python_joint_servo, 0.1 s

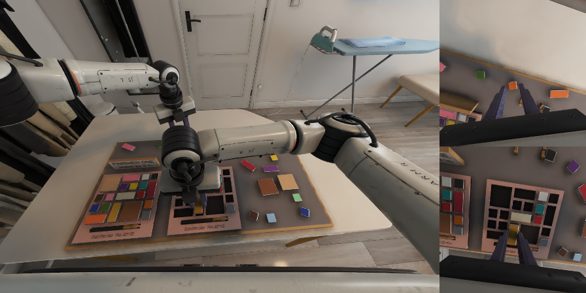R joints 76 2 -88 106 -103 95 -81, 303 66 854, 0 0 -100, 8 -100 0, 24. L joints 98 22 -113 69 -76 74 -106, 566 152 860, 0 0 -100, 50 -87 0, 36. Torso joints 339. Base. Head 0 50. Camera 147 0 1304, 64 0 -77, 0 -100 0
right.servo_j([1.328, 0.031, -1.533, 1.843, -1.796, 1.662, -1.421])
right.gripper.move(0.024)
left.servo_j([1.706, 0.382, -1.969, 1.207, -1.323, 1.294, -1.858])
left.gripper.move(0.036)
torso.move(0.339)
base.move(0.000, 0.000, 0.000)
head.move(0.001, 0.871)

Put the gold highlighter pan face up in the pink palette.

right.servo_j([1.317, 0.032, -1.548, 1.839, -1.810, 1.650, -1.423])
right.gripper.move(0.016)
left.servo_j([1.678, 0.377, -1.975, 1.199, -1.338, 1.270, -1.867])
